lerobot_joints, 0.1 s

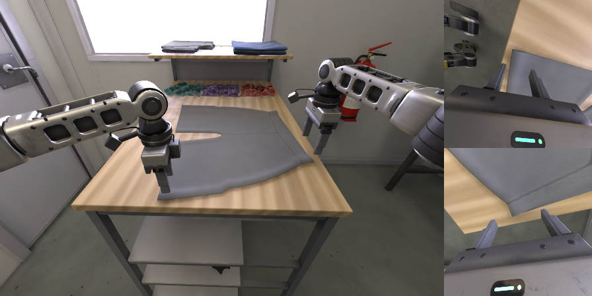R joints 92 23 -87 34 88 -93 -77, 619 -282 877, 0 0 -100, 100 -3 0, 92. L joints 84 35 -81 95 86 -96 -24, 467 140 858, 0 0 -100, 99 11 0, 49. Torso joints 309. Base. Head 0 35. Camera 128 0 1198, 81 0 -58, 0 -100 0
{"right_j1.pos": 91.6, "right_j2.pos": 22.9, "right_j3.pos": -87.4, "right_j4.pos": 34.2, "right_j5.pos": 88.3, "right_j6.pos": -92.7, "right_j7.pos": -77.0, "right_grip.pos": 84, "left_j1.pos": 84.0, "left_j2.pos": 35.0, "left_j3.pos": -81.0, "left_j4.pos": 95.1, "left_j5.pos": 85.6, "left_j6.pos": -95.9, "left_j7.pos": -24.1, "left_grip.pos": 45, "t1.pos": 308.5, "forward.pos": 0.0, "left.pos": 0.0, "turn_left.pos": 0.0, "pan.pos": 0.0, "tilt.pos": 35.4}

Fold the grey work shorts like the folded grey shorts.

{"right_j1.pos": 90.1, "right_j2.pos": 23.4, "right_j3.pos": -87.2, "right_j4.pos": 35.5, "right_j5.pos": 87.9, "right_j6.pos": -91.4, "right_j7.pos": -76.3, "right_grip.pos": 73, "left_j1.pos": 82.9, "left_j2.pos": 35.3, "left_j3.pos": -81.5, "left_j4.pos": 95.2, "left_j5.pos": 84.6, "left_j6.pos": -94.8, "left_j7.pos": -24.3, "left_grip.pos": 45, "t1.pos": 308.5, "forward.pos": 0.0, "left.pos": 0.0, "turn_left.pos": 0.0, "pan.pos": -0.1, "tilt.pos": 35.5}
